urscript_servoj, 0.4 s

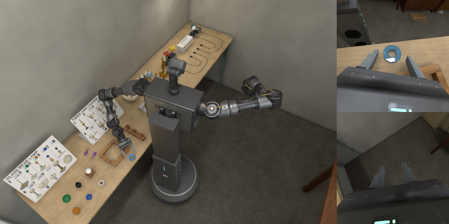R joints 116 63 -126 120 -67 -36 -9, 538 -481 328, 57 -29 -77, -47 -88 -1, 46. L joints -9 64 -121 106 15 -1 144, -223 285 42, -37 -64 -68, -87 50 0, 76. Torso joints 938. Base. Camera -828 -419 1752, 52 28 -80, 43 -90 -4
servoj([2.0165, 1.0962, -2.2003, 2.1017, -1.1614, -0.6251, -0.1577]) # right
rq_move(148) # right
servoj([-0.1552, 1.1106, -2.1116, 1.8551, 0.2625, -0.0243, 2.5148]) # left
rq_move(80) # left
set_torso([0.938])
set_base([0.000, 0.000, 0.0000])

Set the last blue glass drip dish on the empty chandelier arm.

servoj([2.0175, 1.0962, -2.1999, 2.1019, -1.1622, -0.6241, -0.1573]) # right
servoj([-0.1710, 1.0136, -2.1196, 1.7737, 0.2989, -0.0446, 2.5469]) # left
set_base([0.000, 0.000, -0.0004])
